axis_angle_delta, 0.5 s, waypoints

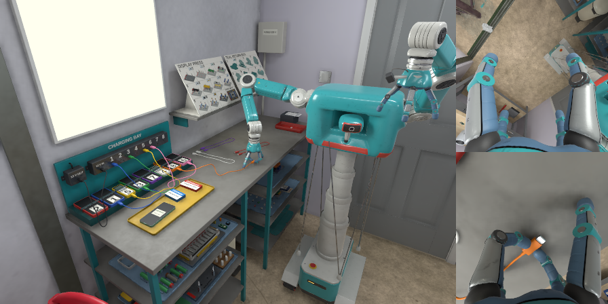R 230 -455 4, 0 0 -100, 17 99 0, 11, tips 0 -12 111, 86 0 117, 0 13 111, -87 0 116. L 538 219 488, 0 -1 -100, 0 -100 1, 126, tips 0 73 123, 73 0 123, 0 -73 123, -73 0 123. Base. Camera 1513 208 741, -76 -50 -42, -54 84 -2

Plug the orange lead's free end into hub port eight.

right position: 0.0 -0.8 3.5; rotation: 0.01 0.06 1.00 10.0; gripper: 0.0; thumb: 0.0 0.7 -0.5; index: -0.5 0.0 0.3; middle: 0.0 -1.0 -0.7; ring: 1.0 0.0 0.6
left position: 0.0 0.0 0.0; middle: 0.0 0.0 0.0
